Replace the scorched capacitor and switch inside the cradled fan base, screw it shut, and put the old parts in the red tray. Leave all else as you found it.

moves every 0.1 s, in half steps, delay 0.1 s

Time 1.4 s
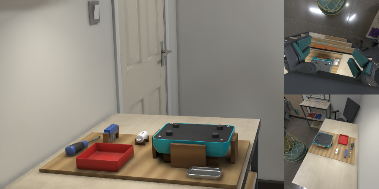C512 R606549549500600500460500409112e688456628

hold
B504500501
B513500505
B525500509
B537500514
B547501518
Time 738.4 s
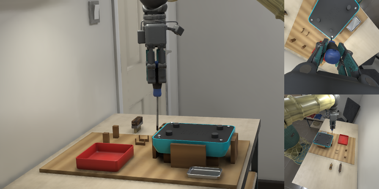C512 R505555576499600500517501401031e585485663

R502498499499388498500e475548527
R502498499500390500500
R499498498500392500500e476546518
R500498500500394500500
R500498500500392500500e479542513
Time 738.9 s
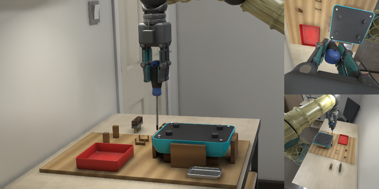C512 R505554576499600500594501465031e579498670

R502498499500392500500e478542511
R501498497502392499500e480542509
R501498497500394500500
R499498498500392500500e483538507
R500496500501394502500e484538509
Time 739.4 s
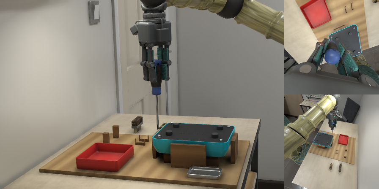C512 R505553576500600500585500553031e573509673

R500498500501392502500
R502498499500394500500e485534505
R502498499500396500500
R500498500500416500500e488528502
R500498500500458500500
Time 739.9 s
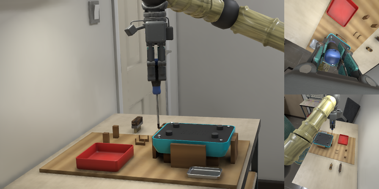C512 R505553576499600500501500600031e569518675

hold
hold
R502506499
R504514499
R502518499
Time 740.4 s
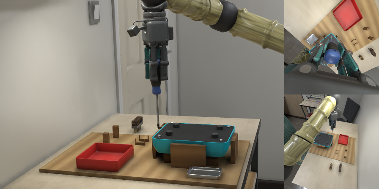C512 R505553576500600500473500596031e569520675

R502518499
R500516500
R500512500
R500510500
R500506500502506499500e498506501
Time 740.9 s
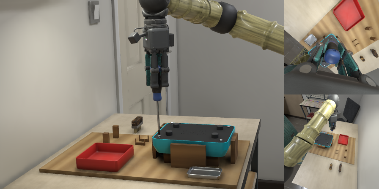C512 R505558576500600500473500596031e568522676

R502506499501542497500e501496497
R502506499499582498500
R502506499499600498500e511470496
R501506497501602497500e509474495
R501506496501604497500e510470493
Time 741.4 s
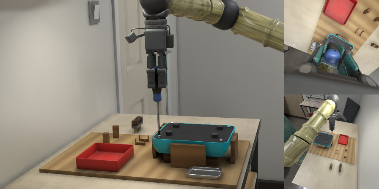C512 R506558576499600500513501599031e570518676

R501506497499606498500
R501506497500608500500e515466493
R499506498500610500500
R499506498499610498500e515462489
R499506498500610500500e515464487
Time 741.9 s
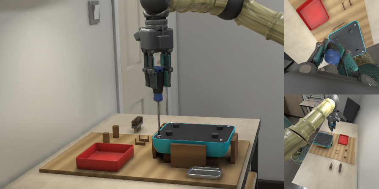C512 R506558575500600500594500534031e574508674

R499506498502608499500
R499506496502608499500e517458482
R499506496502608499500
R499506498500610500500e519456479
R499506498500610500500
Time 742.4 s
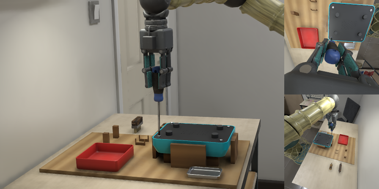C512 R506558575500600500579500438031e579497669

R499506498500610500500e521456474
R499506498502612499500
R497506499502612499500e524454465
R497506499500614500500
R498506501500614500500e526450458
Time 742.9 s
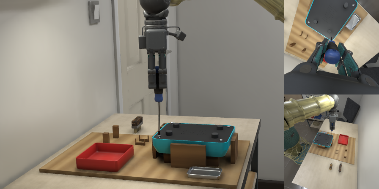C512 R506558575499600500487500401031e586484663

R500506500502616499500
R499506498502618499500e529448447
R499506498502620499500
R498506501502620499500e532450435
R501506502502620499500
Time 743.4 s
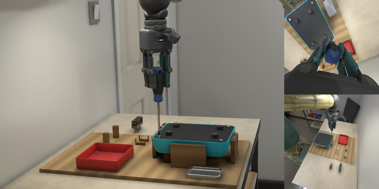C512 R505558575500600499406500466031e594470650

R501506502502604499500e530460431
R500506500502558499500
R500506500502518499500
hold
hold
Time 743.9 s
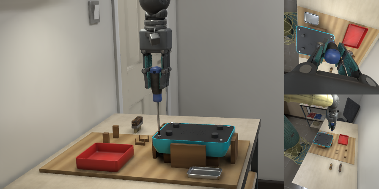C512 R505558575499600499407500536031e600463638

R500492500
R500482500502492499500
R502482499502450499500e488514529
R502490499502406499500e473536559
R499498503500386500500e465548568
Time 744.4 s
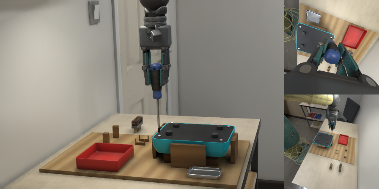C512 R506556575500600500402499520031e599463640

R498500501499382498500e465552566
R502498499499382498500e465552560
R502496499500384500500e467552553
R500498500500384500500
R500498500500386500500e469550541
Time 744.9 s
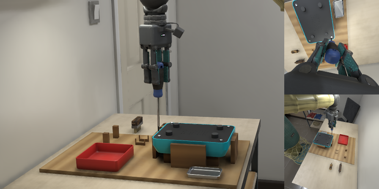C512 R506555575500600500429500430031e590477657

R501498497500388500500
R500498500500388500500e471550533
R500498500500390500500e472552530
R500498500500392500500
R502498499500392500500e477544520
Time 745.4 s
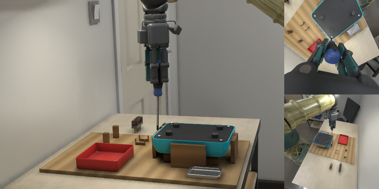C512 R505554575500600500537500407031e583490667

R501498497500392500500e475548521
R500500500500392500500e476546516
R500498500500392500500e479542513
R502496499500394500500e481540512
R502498499500392500500e480540511
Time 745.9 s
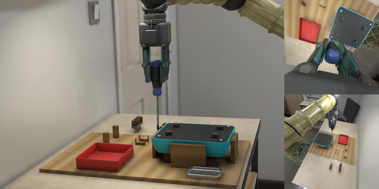C512 R505554576500600500598500483031e577502672

R500500500500392500500e482538508
R499498498501392502500e483536506
R499496498501392502500e483536506
R500498500500394500500e483536506
R501498502500394500500e485536505
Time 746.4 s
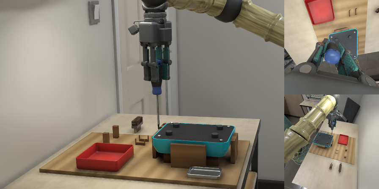C512 R505553576499600500567500575031e572512674

R500498500500394500500
R502498499500396500500e485532500
R502496499500412500500
R500500500500452500500
hold
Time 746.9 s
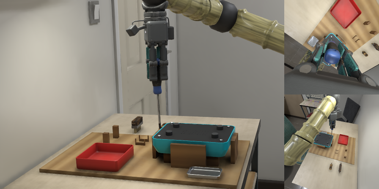C512 R506553576500600500479500598031e568521675

hold
hold
R497508499
R495514497e501494497
R497518497e506486498
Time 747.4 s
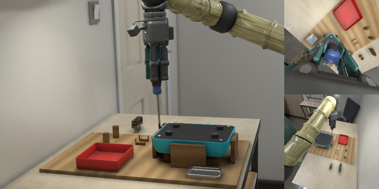C512 R505553576500600500473500596031e568521675

R499516498e506486500
R502516499500498500500e505492503
R500512500e501500502
R500510500
R500506500500508500500
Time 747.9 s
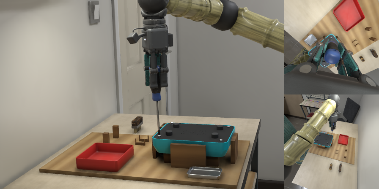C512 R505558576500600500472500596031e569519675

R502504499500544500500
R502504499500582500500e510478499
R502504499500602500500
R500504500499606498500e513468496
R500504500499608498500e513468494
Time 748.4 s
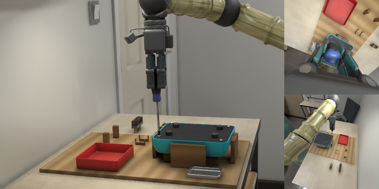C512 R505558576499600500523500597031e571514675

R502504499500608500500e515466493
R501504497500610500500
R501504497500608500500e517460488
R501504497500608500500
R501504497500608500500e518460486
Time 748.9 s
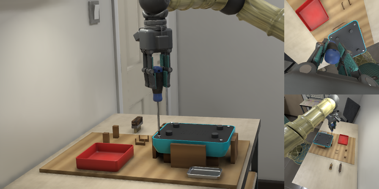C512 R506558576500600500595500532031e576504673

R501506497500608500500
R499506498502608499500e520458477
R499506496502608499500
R499506498502610499500e521454472
R499504498500612500500
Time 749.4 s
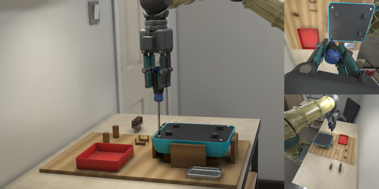C512 R506558575500600500577500436031e582492667

R499504498500612500500e524452465
R499506496502612499500
R499506496502614499500e526452456
R499506498502616499500
R498506501500618500500e530450448
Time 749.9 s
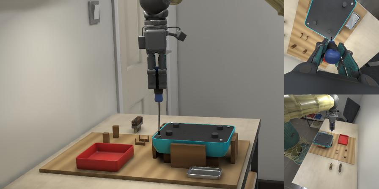C512 R506558575500600500482500402031e589479658

R498504501500620500500
R497504499502618499500e531450433
R497504499502618499500
R500504500502618499500e534454422
R500504500503616501500e533458418
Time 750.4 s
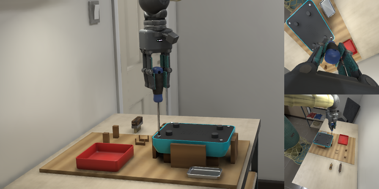C512 R505558574500600499404500473031e598465642

R501504502502592499500
R500502500502544499500
hold
R500502500502500499500
hold
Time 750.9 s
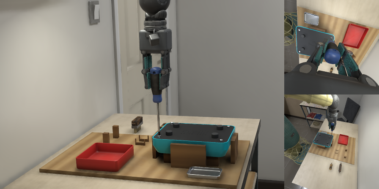C512 R505559574500600499407500536031e603459630

R500496500
R500484500
R500480500502472499500e498506520
R502486499502426499500e480524555
R501496502500392500500e468536576
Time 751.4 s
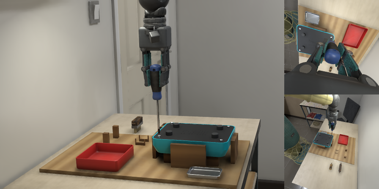C512 R505556574500600500404500529031e603459631

R499500503500382500500e464544579
R500498500500382500500
R501496497499382498500e464550564
R499496498499382498500e463552562
R500500500500382500500e465554555
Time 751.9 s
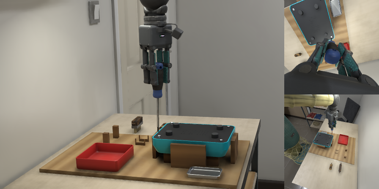C512 R505555575500600501429500430031e594470650

R500500500500384500500
R501498497500386500500e469552541
R499496498500388500500
R498498501500388500500e471552534
R500498500500386500500
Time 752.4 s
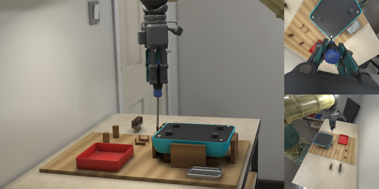C512 R505555575500600500529500404031e586484663

R502498499500388500500e474548525
R502498499500392500500e474548523
R500498500502392499500
R500498500500394500500e478542516
R501498497500394500500
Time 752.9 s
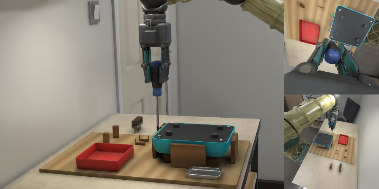C512 R505554575500600500597500477031e579497669

R500498500500392500500e479544513
R500498500500392500500
R499498498500392500500e480542511
R499496498500392500500
R500498500500392500500e483536506
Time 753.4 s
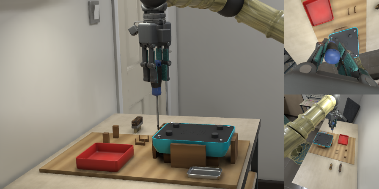C512 R505554575500600500571500570031e574508673

R500498500500394500500e483540506
R500498500500396500500
R500498500500404500500e486530502
R501498497500440500500
hold
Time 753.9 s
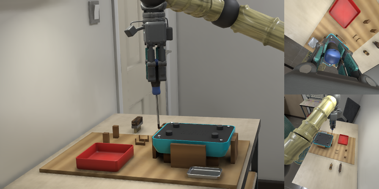C512 R505553575500600500482500598031e569517674

hold
R502498499500500500500
R500500500
R500506500
R500514500
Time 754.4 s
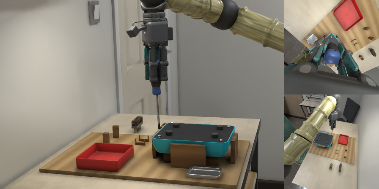C512 R505553575500600500473500596031e569518674

R500518500
R500518500
R500516500
R499514498e497512503
R499510498e497512503
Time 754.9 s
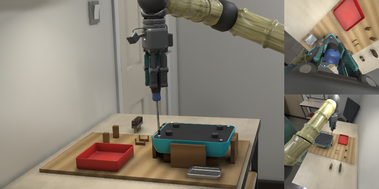C512 R505558576500600500473500596031e569520675

R500506500501506502500
R500506500500542500500
R500506500500582500500e511478501
R500506500500600500500
R502506499500604500500e514470498
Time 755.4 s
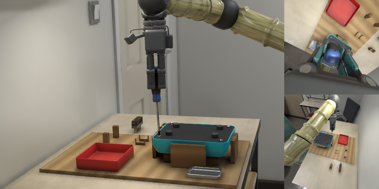C512 R505559576500600500512500599031e570518675

R502506499500606500500
R502506499500608500500e515468495
R499506498500608500500
R499506498500608500500e514466491
R501506497500608500500
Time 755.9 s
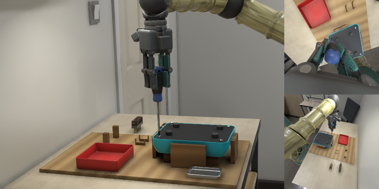C512 R506559576500600501590500544031e574508673

R501506497498610501500e520460489
R501506497500610500500
R499506498500610500500e518460484
R499506498500610500500
R499506498500610500500e520456477
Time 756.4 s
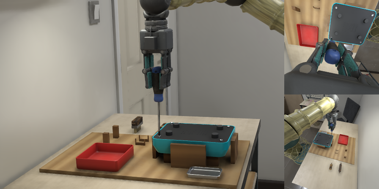C512 R506559575500600500585500447031e579497670

R499506498500612500500
R499506496500614500500e523452467
R499506496502614499500
R499506498500616500500e525452460
R499506498500614500500
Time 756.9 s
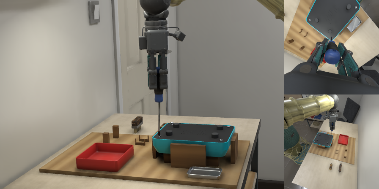C512 R506559575499600500506500400031e586484662

R498506501499614498500e526452456
R498506501499616498500
R497506499502620499500e532448442
R500506500502620499500
R500506500502620499500e534452428
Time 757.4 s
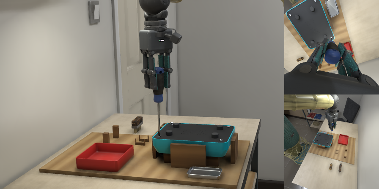C512 R506559574500600499410500457031e593471650

R499506503502620499500
R499506503502602499500e527464428
R501506502504556499500
hold
hold
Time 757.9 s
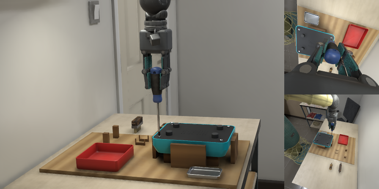C512 R506559574499600500406499535031e601461634

R501506502502502499500
hold
R500506500502500499500
R498502501
R500490500
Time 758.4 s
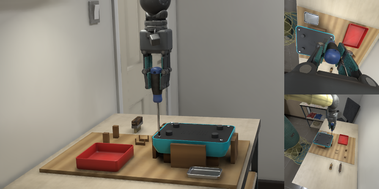C512 R506559574499600500407499536031e602460634

R500482500502482499500
R500484500500436500500e483520545
R501494502500398500500e469538573
R497498505500384500500e464548577
R500498500500382500500
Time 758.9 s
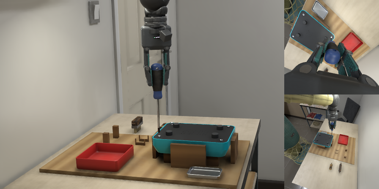C512 R506556575499600500400500494031e599464642

R501496496500382500500e465550560
R501496497502384499500e463554556
R499498503500386500500
R498500501499386498500e470552543
R501498497500386500500e468552538
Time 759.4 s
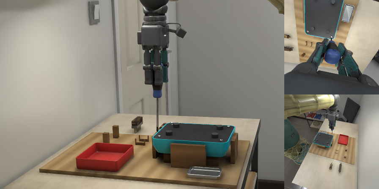C512 R505555575499600500471500404031e590478658

R499498498500388500500e471550534
R500498500500388500500e472550530
R500498500502388499500
R500498500502388499500e474546523
R501498497500392500500
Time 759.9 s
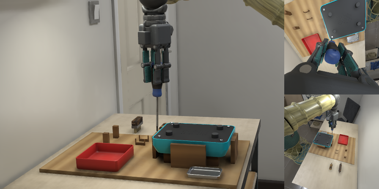C512 R505555575500600500561500421031e582491667

R500500500500394500500e477546520
R500498500500394500500
R500498500500392500500e480544515
R500498500500392500500
R500498500500392500500e482540510
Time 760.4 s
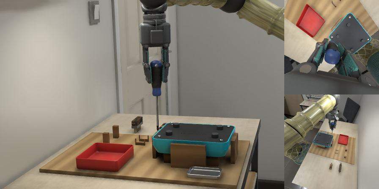C512 R505554575500600500598500521031e576503672

R500496500500394500500e482540508
R499498498500394500500e481540506
R500498500501392502500
R500498500501392502500e485534505
R500498500500394500500
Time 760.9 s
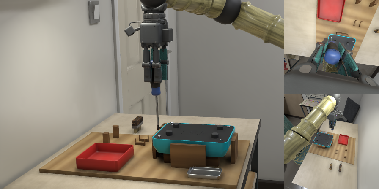C512 R505554576499600500534500594031e571513674

R500500500502398499500e484536501
R499498498500428500500
R501498497500470500500
hold
hold
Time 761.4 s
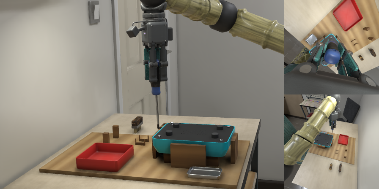C512 R505553576500600500472500596031e568520674

R500506500
R500514500
R502518499
R502518499
R500516500
